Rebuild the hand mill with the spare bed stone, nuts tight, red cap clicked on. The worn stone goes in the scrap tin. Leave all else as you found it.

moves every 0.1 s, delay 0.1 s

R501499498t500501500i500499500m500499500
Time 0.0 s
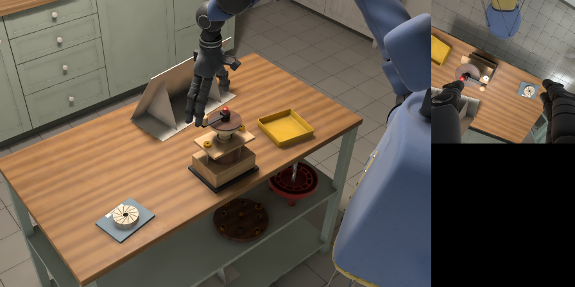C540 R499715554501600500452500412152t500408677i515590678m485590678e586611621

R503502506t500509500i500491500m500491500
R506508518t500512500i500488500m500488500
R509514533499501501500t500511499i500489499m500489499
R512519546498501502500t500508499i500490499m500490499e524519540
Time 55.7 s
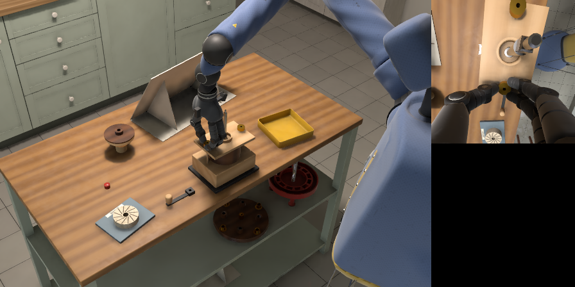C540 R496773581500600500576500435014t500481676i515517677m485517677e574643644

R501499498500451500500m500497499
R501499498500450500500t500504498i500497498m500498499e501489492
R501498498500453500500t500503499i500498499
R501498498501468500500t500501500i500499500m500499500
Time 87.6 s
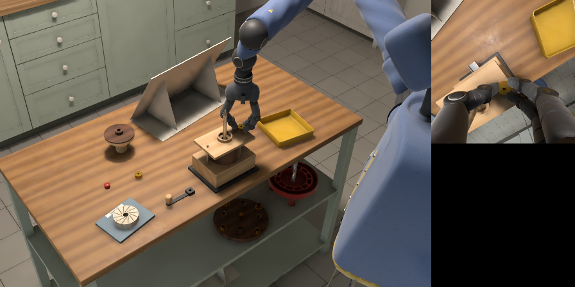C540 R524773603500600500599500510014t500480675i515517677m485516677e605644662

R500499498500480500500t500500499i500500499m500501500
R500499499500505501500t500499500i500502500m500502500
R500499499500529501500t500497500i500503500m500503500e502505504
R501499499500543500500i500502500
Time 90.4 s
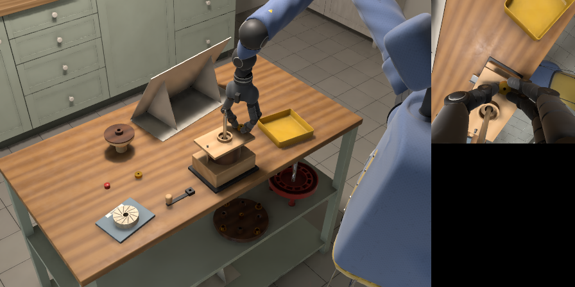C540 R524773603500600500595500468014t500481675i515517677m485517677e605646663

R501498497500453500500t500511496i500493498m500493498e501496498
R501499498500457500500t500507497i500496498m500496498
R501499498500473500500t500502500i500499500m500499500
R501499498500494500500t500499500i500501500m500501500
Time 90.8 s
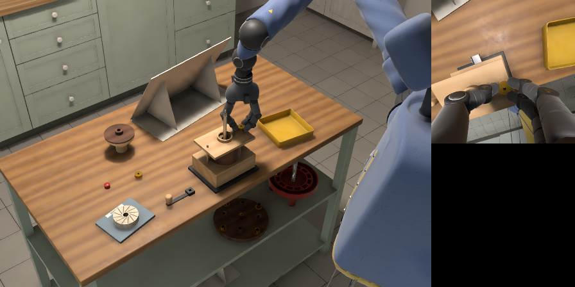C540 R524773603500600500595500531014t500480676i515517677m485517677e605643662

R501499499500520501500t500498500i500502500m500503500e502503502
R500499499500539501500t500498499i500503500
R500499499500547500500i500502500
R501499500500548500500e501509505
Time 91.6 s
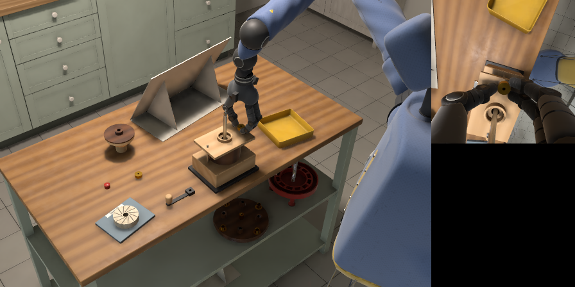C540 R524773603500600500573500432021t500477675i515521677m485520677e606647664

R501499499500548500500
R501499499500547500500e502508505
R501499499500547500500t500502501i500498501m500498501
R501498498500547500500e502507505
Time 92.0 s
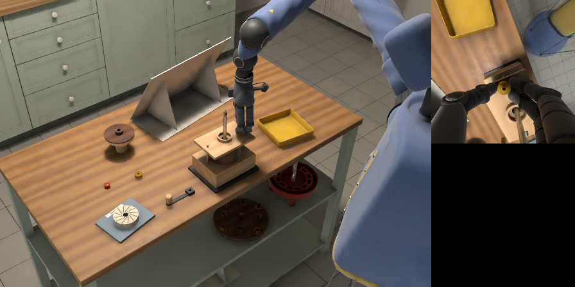C540 R525774604500600500510500401021t500477675i515521677m485521677e606649665

R501498498500544500500t500498501i500501500m500501500
R501499498500528500500t500504498i500497498m500497498
R501499498500510500500t500511496i500492497m500492497
Rt500517494i500487496m500487496
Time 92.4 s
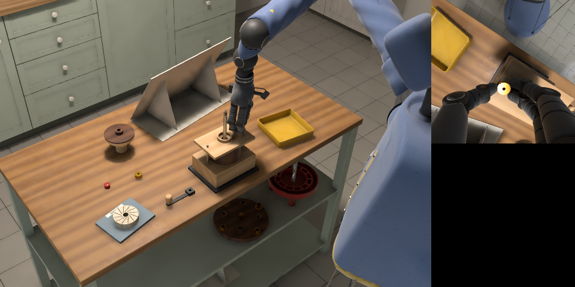C540 R525773603500600500460500409018t500478676i515519677m485519677e606652667

hold
R500498498500500500500
R500498498500503500500
R500499499500502500500t500513495i500491497m500492497
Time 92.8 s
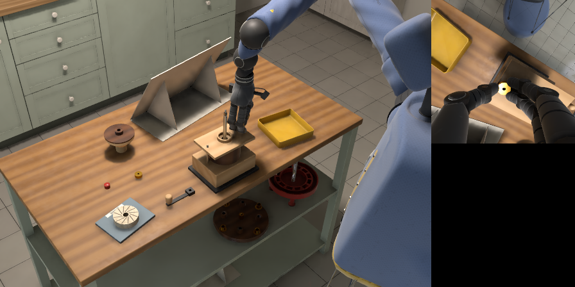C540 R525773604500600500459500409014t500480676i515516677m485516677e606652667

R500499499500484500500t500512496i500492498m500493498e501497499
R500498499500463500500t500510496i500493498m500494498
R499498498501454500500t500509497i500493498m500495499e501496499
R499499498501453500500t500508497i500494498m500496499
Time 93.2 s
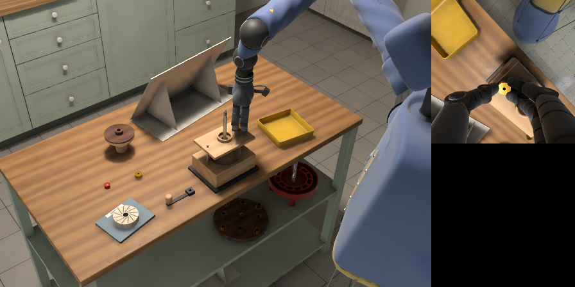C540 R525773604500600500491500400014t500480676i515517677m485517677e606651666

R500499498501452500500t500507497i500495498e501495498
R500499498500452500500t500506498i500496499m500497499
R500499498500453500500t500505498m500498499e501495498
R500499498500453500500i500497499
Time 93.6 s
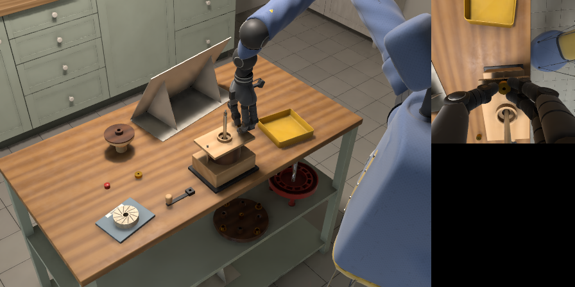C540 R524773603500600500559500419015t500480676i515517677m485517677e606648665

R500499498501452500500e500495498
R500499498501452500500t500506498i500496498
R500499498500453500500t500507497i500495498m500496499e501495497
R500499498500453500500t500508497i500494498m500495499
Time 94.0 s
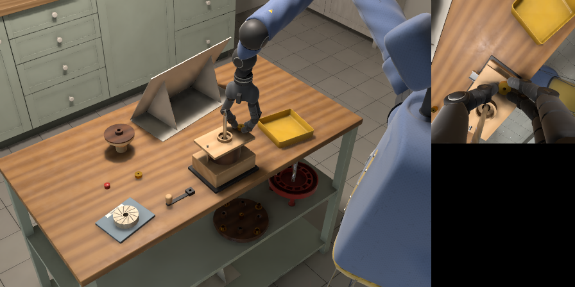C540 R524773603500600500597500478015t500480676i515517677m485517677e605645663

R501498498500453500500
R501498498500466500500t500503499i500498499m500498499e502498500
R500499499500484501500t500499500i500501500m500501500
R500499499500510501500t500498500i500502500m500502500
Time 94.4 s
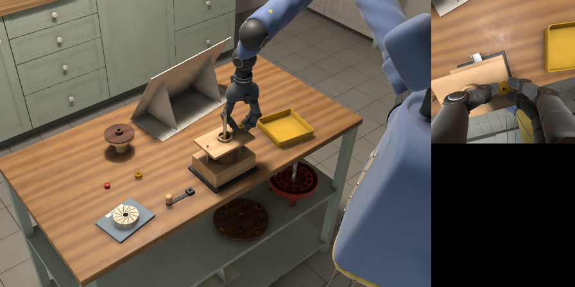C540 R524773603500600500594500534015t500480676i515518677m485517677e605643661

R501499499500533500500t500497500i500502500m500503500e501506504
R500499500500545500500i500502500
R500499499500548500500e501508505
R501499499500548500500t500501500
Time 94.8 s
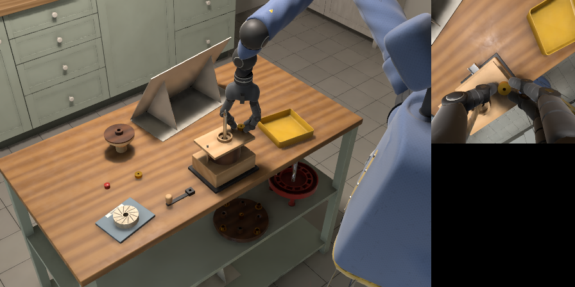C540 R524773603500600500599500486021t500477676i515520677m485521677e605644663

R501499499500547500500t500501500e501508505
R501499499500547500500i500501500
R501498499500547500500t500499500i500502500m500501500e502507505
R501498499500548500500t500498501m500502501
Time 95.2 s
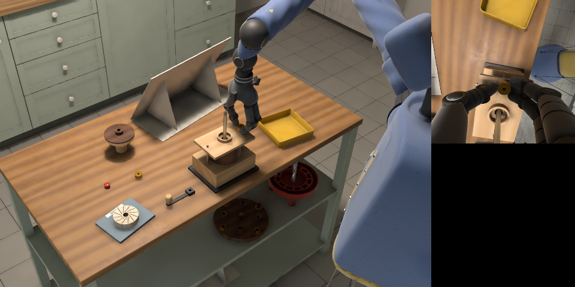C540 R524773603500600500565500424021t500477676i515521677m485521677e606647664

R501499499500548500500e501508505
R501499499500547500500t500501501i500499501m500499501
R501499498500547500500t500501500i500500501m500499500e501507504
R501499498500547500500t500507498i500496499m500495498
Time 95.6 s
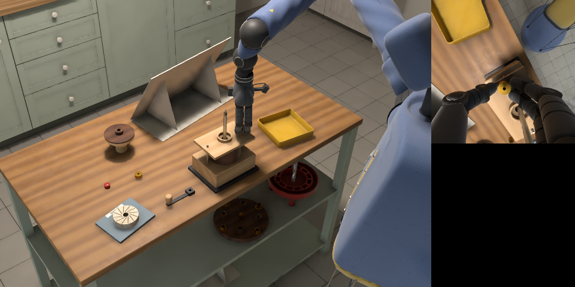C540 R525773604500600500499500400023t500477677i515522678m485522678e606650666

R501498498500537500500t500502499i500499499m500498499
R501498499500520500500t500508497i500494498m500494498
R501499498500496500500t500513495i500491497m500491497e501499500
R500499498500471500500t500516494i500489496m500489496e501496498
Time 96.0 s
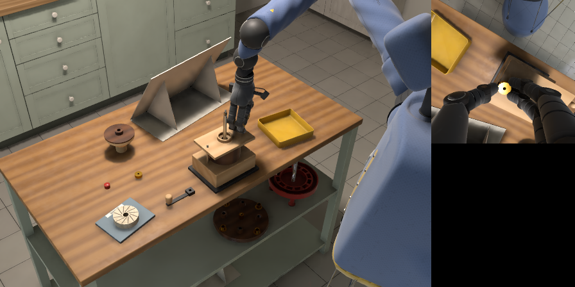C540 R525773604500600500458500409016t500480675i515519677m485518677e606652667

R499498498500456500500m500490497
R500498498500452500500i500490497e501497499
R500498498501452500500
R500498497501452500500e500495497
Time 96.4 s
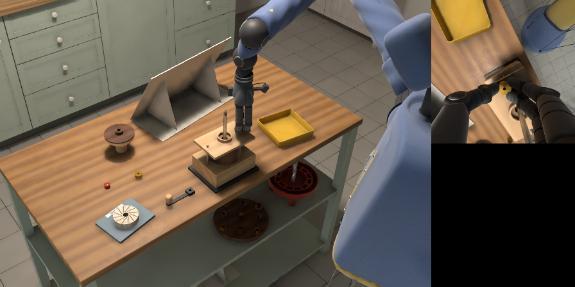C540 R525773604500600500519500402014t500481675i515518677m485517677e606650666

R500499497500451500500t500513495i500491497m500491497
R500499498500451500500t500512495i500492497m500492497e501496498
R500498498500452500500t500511496i500493498m500494498
R500498497501452500500e500495498
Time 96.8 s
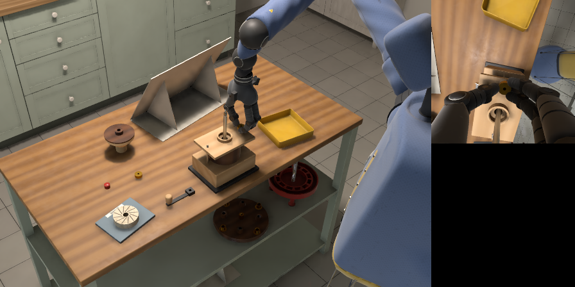C540 R524773603500600500579500439014t500481675i515518677m485516677e606647664

R501499498501452500500t500510496i500494498
R501499498500452500500m500494498e501495497
R501499498500452500500t500509497m500495498
R501499498500460500500t500505498i500497499m500497499
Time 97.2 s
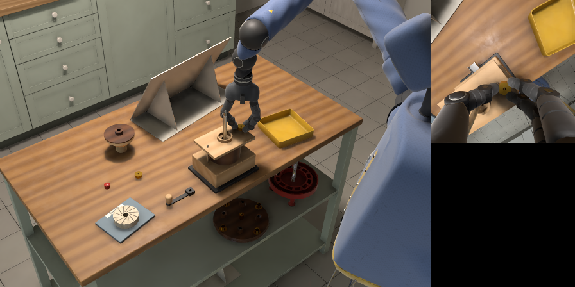C540 R524773603500600500600500506014t500481675i515518677m485517677e605644662

R501499499500477500500t500501500i500499500m500499500
R501499499500499500500t500499500i500501500m500501500e501500501
R500499500500524500500t500498500i500503500m500503500e501503502
R500499500500542500500
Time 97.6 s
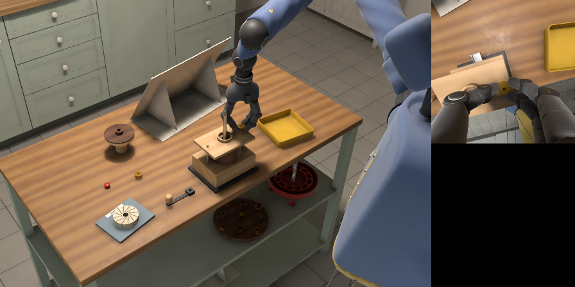C540 R524773603500600500596500527017t500479676i515519677m485518677e605643662

R500499500500548500500e502509506
R501499499500548501500t500499500
R501499498500547500500e500507504
R501499499500547500500
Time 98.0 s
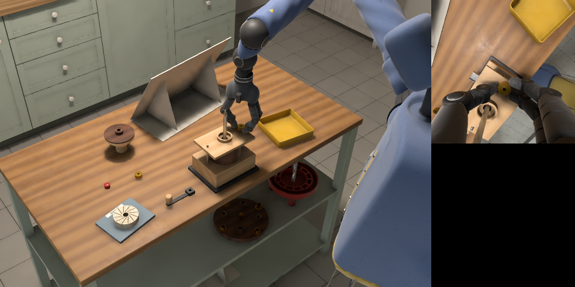C540 R524773603500600500591500458021t500478676i515521677m485521677e606646663

R500498499500547500500m500501500
R501499499500548500500t500499500i500501500e501508505
R501499499500548500500i500502501m500502501
R501499499500547500500m500502501e501507504
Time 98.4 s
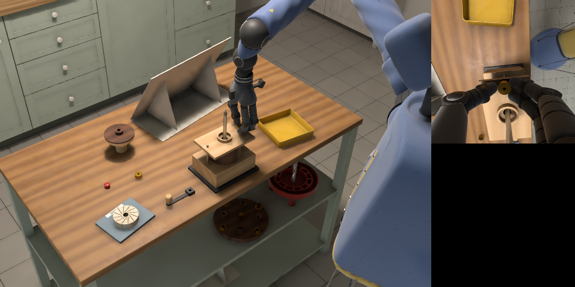C540 R524773604500600500541500409022t500477676i515522677m485521677e606648665

R502499499500547500500
R501498498500547500500t500504499i500497499m500498499e501507504
R501498498500542500500t500503500i500496500m500497500
R501499498500527500500t500504499i500496499m500496499
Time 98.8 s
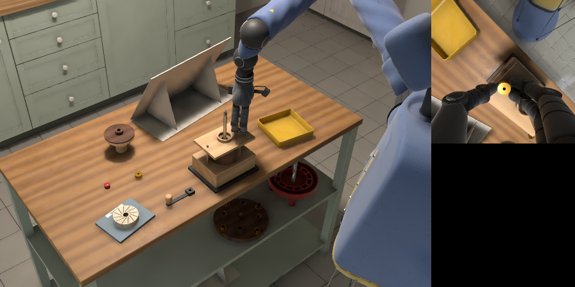C540 R525773604500600500472500404021t500478676i515522678m485522677e606651666

R501499498500507500500t500509497i500493498m500493498
R500499498500481500500t500514494i500490496m500490496e501498499
R500498498500461500500t500511495i500492497m500493497
R499498498500453500500t500513495i500491497m500491497e501496498
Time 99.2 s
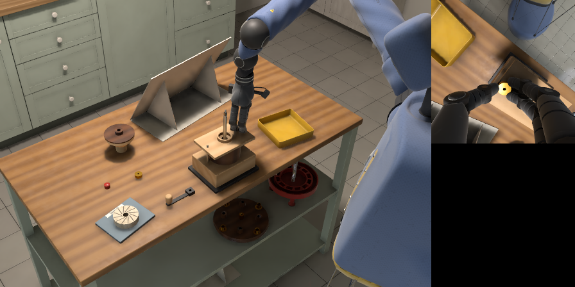C540 R525773604500600500477500403014t500481675i515518677m485517676e606651666

R499498498501452500500t500514495i500490497
R500498498501452500500e500495498
R500498498500452500500
R500498498500452500500m500491497e501496498
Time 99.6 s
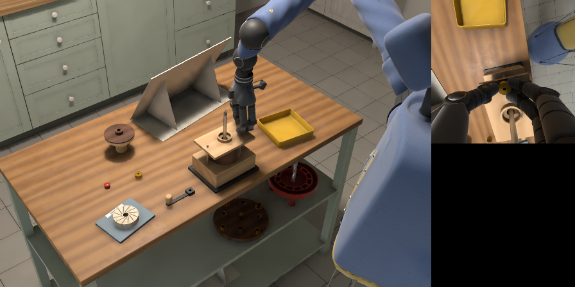C540 R524773604500600500546500411014t500481675i515517677m485517676e606649665

R500498498500452500500
R500498497501452500500t500512495m500492498e500495497
R500498498501453500500
R501498498500453500500t500511496i500492497m500493498e501495497
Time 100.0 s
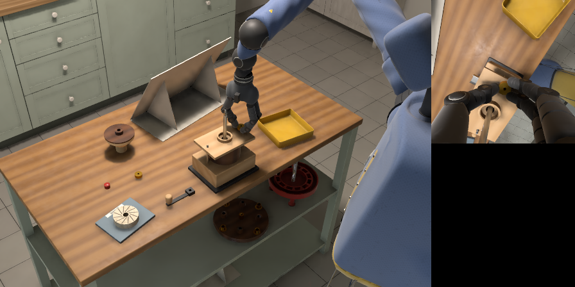C540 R524773603500600500593500464014t500481675i515518677m485517677e605646663

R501498498500453500500t500510496
R501498498500455500500t500508497i500494498m500495498
R501498498500469500500t500503499i500498499m500498499e501497499
R501498499500485501500t500499500i500501500m500501500
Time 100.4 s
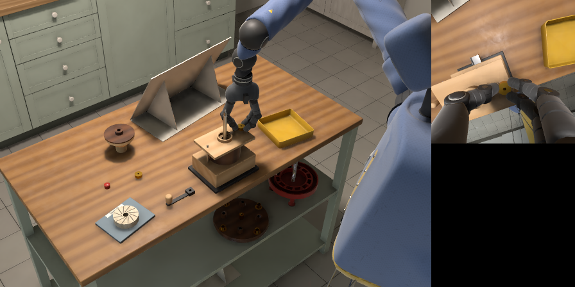C540 R524773603500600500595500530014t500481675i515518677m485517677e605644662

Rt500498500i500502500m500502500
R500499499500499500500i500502500m500503500
R500499499m500502500
hold
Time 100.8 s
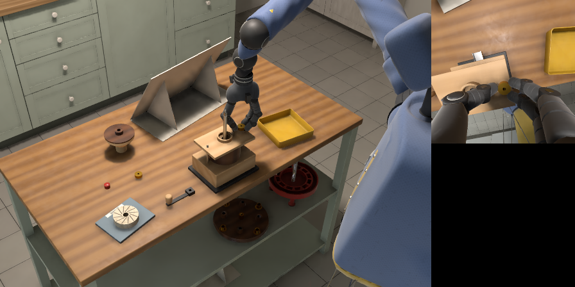C540 R524773603500600500593500537019t500478676i515520677m485519677e606643662

R501499499501504500500
R501499499501520500500
R500499499500538500500e501507505
R500499499500546500500
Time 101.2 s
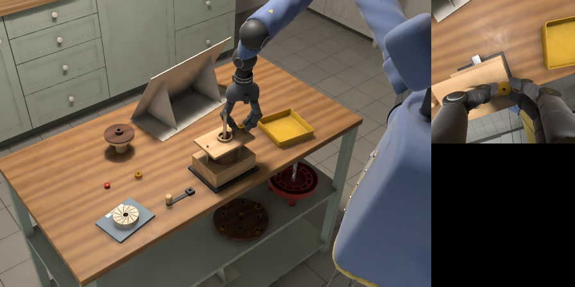C540 R524773603500600500598500517020t500478676i515520677m485520677e605643662

R501498499500547500500e502508505
R501499499500547500500t500500499
R501499499500547500500e501508505
R501499499500548500500
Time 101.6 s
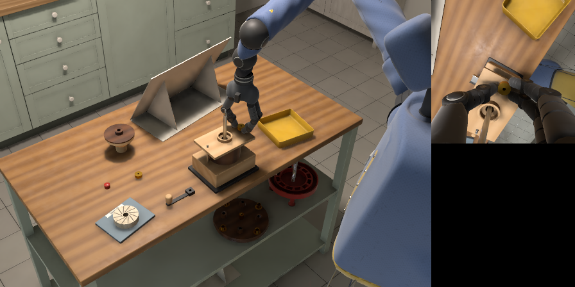C540 R524773603500600500586500449020t500478675i515521677m485520677e606646663

R500498499500548500500e502507505
R501499499500547500500
R502499499500547500500e502508505
R502499499500547500500t500500502i500498501m500499501
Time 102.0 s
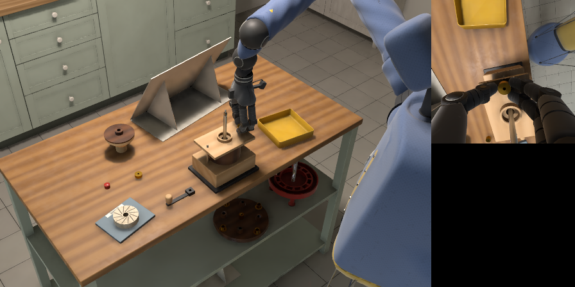C540 R525773604500600500531500405020t500478675i515521677m485520677e606649665

R501498498500547500500t500501502e501507505
R501499498500547500500
R500499498500534500500t500503499i500497499m500497499
R500499499500516500500t500509496i500493497m500493497
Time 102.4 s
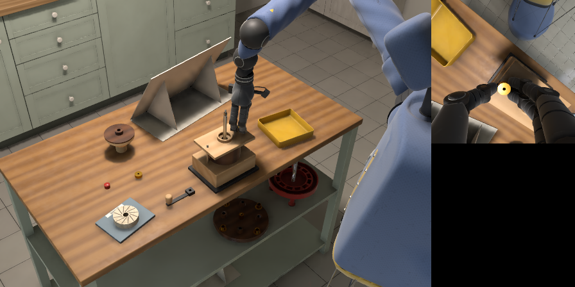C540 R525773604500600500464500407019t500478677i515519678m485520678e606651667

R500498499500490500500t500511495i500492496m500492496e502498499
R500498498501467500500t500508496i500493497m500494498
R500498498501455500500t500510497i500491498m500493499e501495498
R500498498500452500500t500512496i500489497m500491498
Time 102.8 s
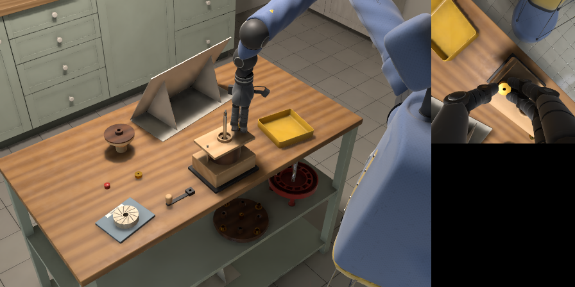C540 R525774604500600500487500401015t500480675i515517677m485517676e606651666

R500497499500452500500t500514495i500488496m500490497e502496499
R500498499500453500500t500512495i500490496m500492497
R500498498501453500500t500508497i500493498m500495498e500495497
R500498498501452500500t500505498i500495498m500497499
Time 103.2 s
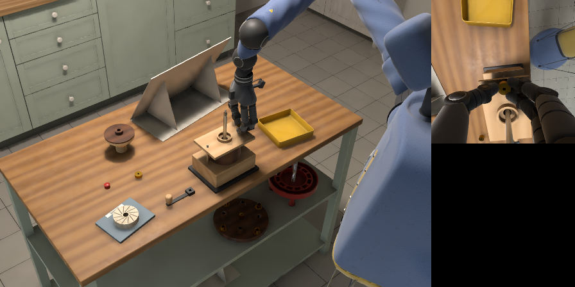C540 R524773603500600500556500417013t500480676i515517678m485516677e606649665

R500498498500452500500t500504499i500497499m500498500e501495497
R500498498500453500500t500503499m500499500
R500498498501453500500t500502499i500498499m500499500e501495499
R500499498501452500500e500494497
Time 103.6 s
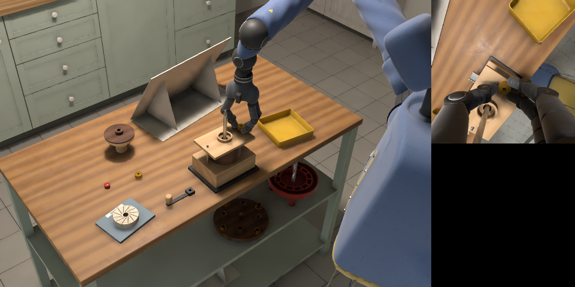C540 R524773603500600500597500474015t500479676i515518678m485517678e605646663

R500499498500452500500t500502500m500499500
R500498498500463500500t500501500i500499500m500499500
R501498499500480500500t500500501i500499500m500501500e502498500
R500499499500504500500t500498500i500501500m500502500
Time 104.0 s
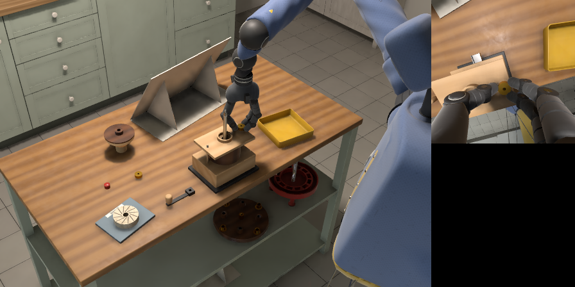C540 R524773603500600500594500533016t500479676i515518678m485517678e605643662

R500499499500529501500t500497500i500503500m500503500
R500499500500544501500t500497499m500503500e503508506
R501499500500548500500t500499500i500503500
R501499499500548500500e500507504
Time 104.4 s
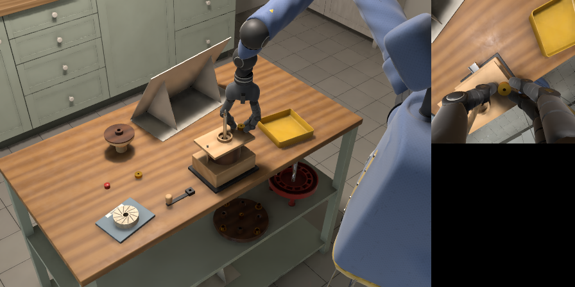C540 R524773603500600500599500489023t500476676i515521678m485521678e606644663

R501499498500547500500i500501500
R501498499500547500500
R501499499500548500500i500501500m500501500e501508505
R501499499500548500500t500499500m500502500
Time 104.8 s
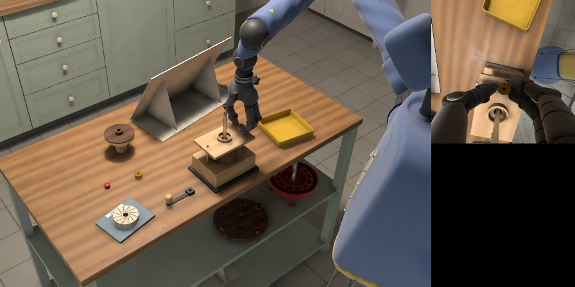C540 R524773603500600500568500426023t500476677i515522678m485521678e606648664

R501499499500547500500i500501500e501507504
R501499499500547500500t500501500i500499500m500499500
R501498498500547500500t500502499i500498499e502507505
R501499498500547500500t500508497i500494498m500494498
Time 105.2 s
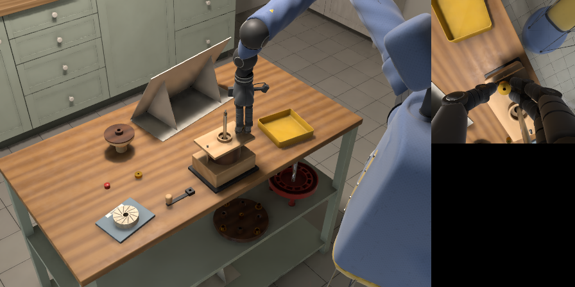C540 R525773604500600500503500400024t500476677i515523678m485522678e606650666

R501499499500540500500t500502499i500498499m500498499e502506504
R501499499500524500500t500507498i500495499m500495498
R501498498500501500500t500512496i500491497m500491497
R500498498500475500500t500513496i500490497m500491497
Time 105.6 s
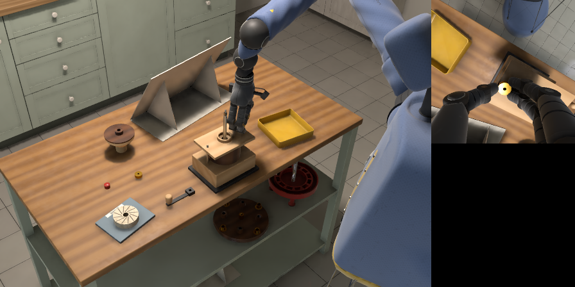C540 R525773604500600500457500410016t500480675i515519677m485519677e606651666

R499498498500458500500m500491498e501497499
R499498498500453500500t500513495i500490497m500491497
R500498498501453500500t500514495m500491497e501495498
R500498498501453500500i500490497
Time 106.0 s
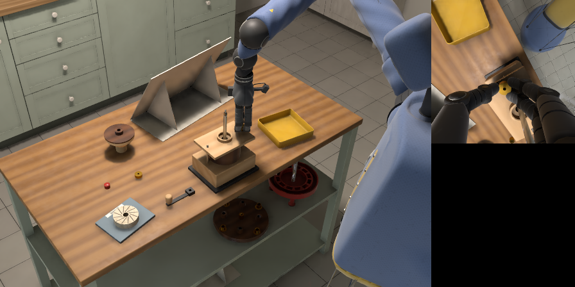C540 R525773604500600500516500401014t500481675i515518677m485517677e606650666

R500498498500452500500t500512496i500491497m500492498e501495498
R500499498500452500500t500510496i500492497m500493498
R500499498500453500500t500509497i500493498m500494498e501495498
R501499498500453500500t500507497i500495498m500495498
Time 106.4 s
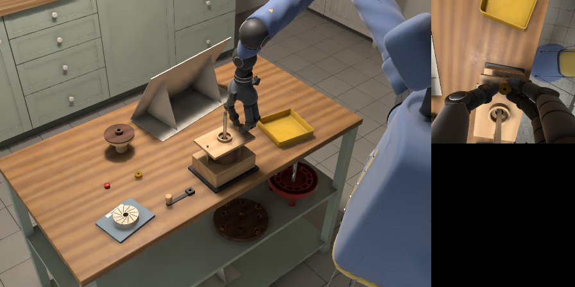C540 R524773603500600500577500436014t500481676i515518677m485517677e606647664

R501498497501452500500t500506498m500496499
R501499498501452500500t500505498i500496499m500498499e500495497
R501499498500452500500i500497499
R501498498500458500500t500503499i500498499e501496498
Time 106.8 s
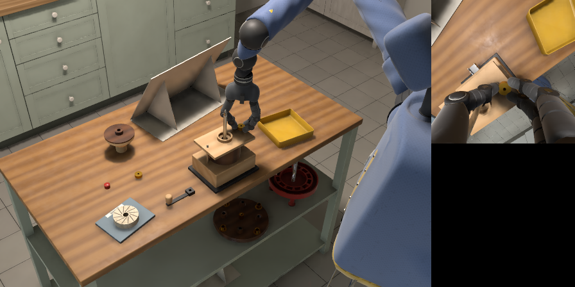C540 R524773603500600500600500503015t500480676i515518677m485517677e605644662

R501499499500473500500t500501500i500499500m500499500
R501499499500493500500t500499500i500501500m500501500
R500499499500520500500t500498500i500502500m500502500
R500499500500539500500t500498500i500503500m500503500e501507504
